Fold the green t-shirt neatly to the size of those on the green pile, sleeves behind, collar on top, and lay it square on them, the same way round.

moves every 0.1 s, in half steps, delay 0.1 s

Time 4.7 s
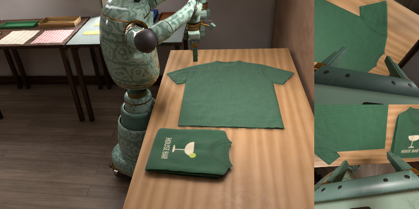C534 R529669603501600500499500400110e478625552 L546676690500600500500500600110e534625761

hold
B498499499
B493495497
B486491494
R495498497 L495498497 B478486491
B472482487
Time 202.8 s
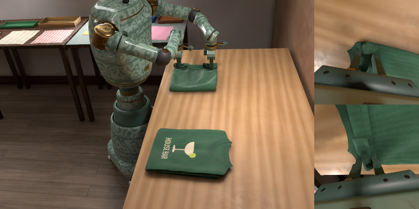C534 R513738713504598520485520403030e489683633 L562738705503598520484520403030e542677764

R500500500
hold
hold
R499492494506500499504 L499492494506500499504
R497486489511500497510 L497486489513500498510
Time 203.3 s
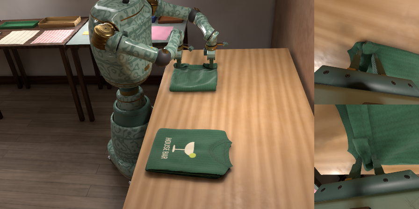C534 R513738713503598521485521403030e489683632 L562738705503598521484521403030e542677763

R497490482517500496500 L495490481517500499500
R496498479518500497504 L496498479518500497504
R496506483520500498500 L496506483519500495500
R495510490518500497500 L497510489518500497500
R497510498515500498500 L499510497515500498500
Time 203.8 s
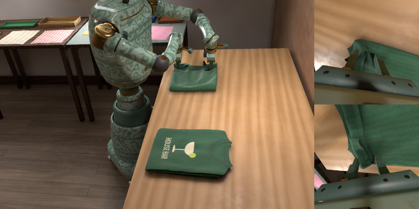C534 R512737709506593536485536408044e484690620 L561737701506593536485536408044e545675750

R500506507511500497500 L500506507511500497500
R502504515508500498500 L502502515508500498500
R504498521507500500500 L502498520507500500500
R503496525507500500500 L503496525507500500500
R504494528507502500500 L504496528507500497500
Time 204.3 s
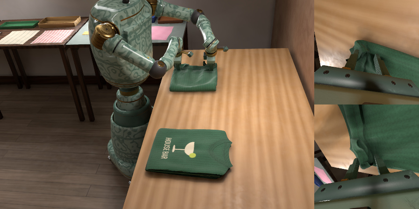C534 R513739711507590543486544411044e482693620 L562739703507590544486544411044e545674749

R503494530506502499500 L503494530507500497500
R503494530507500497500 L504494531507500500500
R504494531508500498500 L503494533507500500500
R504494531507500500500 L504496531507500500500
R502496520 L502496520
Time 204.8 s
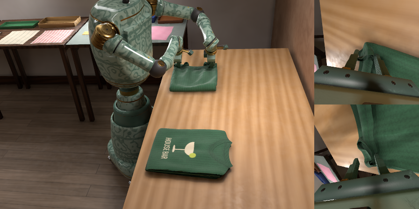C534 R514737719508587549486550414044e482694625 L563737711508587549486550414044e546672753

R500498507
R500498500501500498500
hold
hold
hold
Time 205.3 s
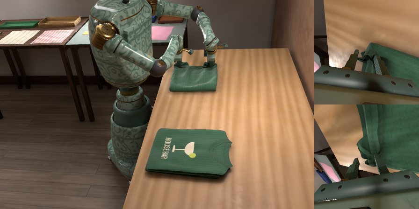C534 R514737721509586551486551415044e482694627 L563737713508586551486551415044e546672754

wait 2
R501500514503500499500 L502500513503500499500
R504502528506500499500 L504500528506500499500
R504502535507500500500 L504502535508500498500
R503502533507500500500 L505502534508500498500
R503502533507500500500 L506502532506500499500
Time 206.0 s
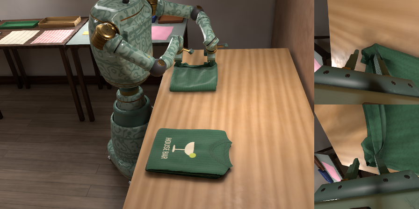C534 R515737726509584553486554417044e481695630 L564737718509584554486554417044e545671757

R505504534506500499500 L505504534506500499500
R505504534506500499500 L503506533
R504504531506500499500 L504504531506500499500
R504498528506500499500 L504496528
R503490523 L501490524504500500500
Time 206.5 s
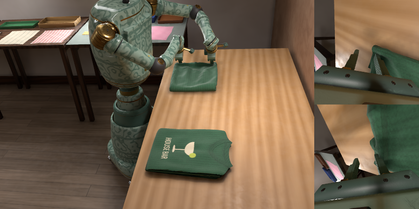C534 R517739735509581558487559420044e480697639 L566739727510581558487559420044e544671763

R501478514503500499500 L501480514503500499500
R500470504 L501470506
R500456500 L500454500
R498450499 L498448499
R497464501 L497464501
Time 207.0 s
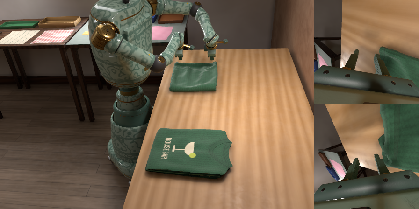C534 R517732738509580559487560421044e482694639 L566732730510580559487560421044e545667765

hold
hold
R500500500
L499498497
R499498490 L500498488
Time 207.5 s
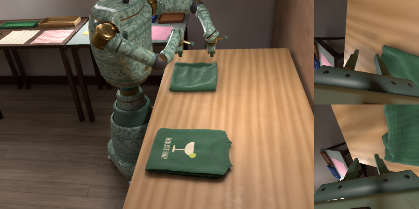C534 R517728738509580559487560421044e483692639 L566728730510580559487560421044e545663765

R497496477501500498503 L499498478503500499503
R498496468 L500496469
R498496461503500499504 L500496462503500499500
R498496454 L499496455
R496496446503500499500 L500494443503500499504
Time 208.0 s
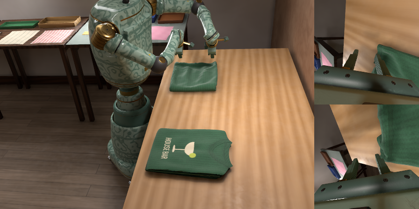C534 R517727731510579561487561422048e483694630 L566727723510579561487561422047e548663756

R497494437504500500500 L499492433504500500500e511482425
R496494430504500500505 L499494429504500500500e509480416
R495494424504500500500 L500492423504500498500
R494494421506500499503 L500492420504500498505
R496492422 L499492422504500498500
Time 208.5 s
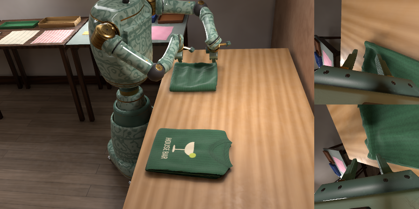C534 R516726715510577563487564424053e479695616 L566726707510577563488564424051e549659739

R497494425503500499500 L498492426504500500500
R496494434504500500500 L499494433
R496494441504500500503 L499494441503502499503e482494430
R497496451 L500496451e482494442
R498496461 L500496458501500498500
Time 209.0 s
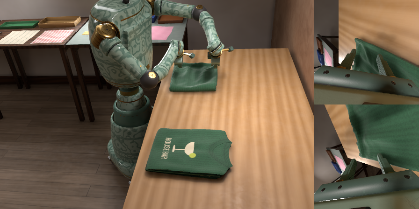C534 R515724694511574566488567427059e470695597 L566724686511574567488567427059e544658715

R498498468503498499500 L501496468501500498500
R499498476 L499496476
R498498485 L499498486
L499500494500500500500
hold
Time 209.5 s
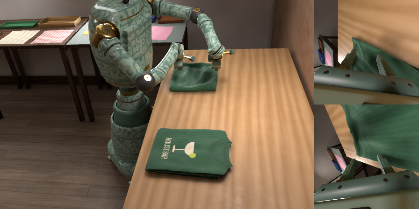C534 R514723688511573568489568428059e467694592 L566724679511573567488568428059e542659708

hold
B500499500
B501492500
B502479500
B504465500
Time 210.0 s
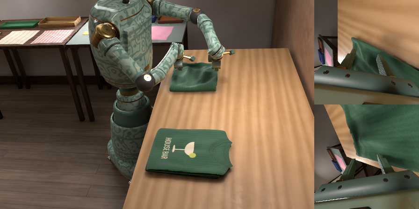C534 R514724686511573567489568428059e466694589 L566724678511574567488568427059e540659705

B505454500
B506446500
B507444500
B507447500
B505454500
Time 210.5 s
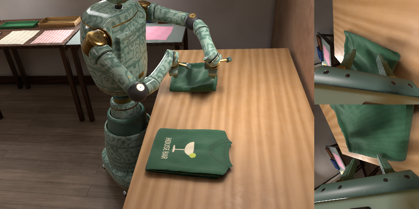C534 R505723661511573567489568428059e457694563 L557724653511573567488568428059e531659679

B504464500
B502478500
hold
hold
hold
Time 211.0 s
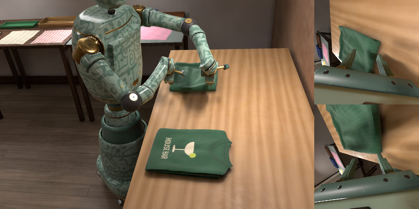C534 R500723648511573568489569428059e453694553 L552724640511573567488568428059e528659669

hold
hold
hold
hold
hold
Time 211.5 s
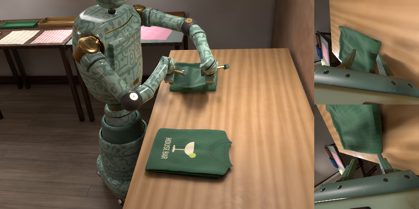C534 R501724649511573567489568428059e453694554 L552724641511573567488568428059e528659669

hold
R501516498503500499500 L499514502503500499500
R504532498 L501530503
R502538497504500500500 L501538503506500499500
R504534498506500499500 L501534503506500499500
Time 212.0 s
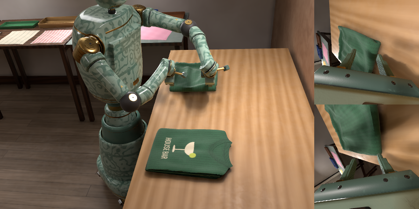C534 R501728649511572568489569429059e451697554 L553728641511572568488569429059e526663668

R501530498 L500530504506500499500
R501528498504502498500 L501528506
R501526503 L500528507503500499500
R501526506503500499500 L500526507503500499500
R501522510 L499522509
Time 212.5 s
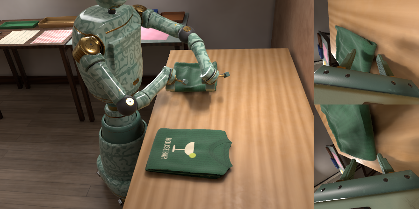C534 R502735648512570571489572431059e447701555 L553735642511569571489572432059e523669666

R502518513503500499500 L501516510501502498500
R501512517 L502512515
R502506520 L504508521
R504502521 L503502523
R502500520 L502500520
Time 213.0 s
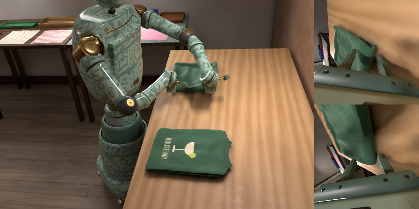C534 R502740652512568572489573433059e447704559 L553740646512568572489573433059e524672668

R501500517 L501500517
R501500514 L502500515
R502500513 L502500515
R500500512 L502500513
R500498507
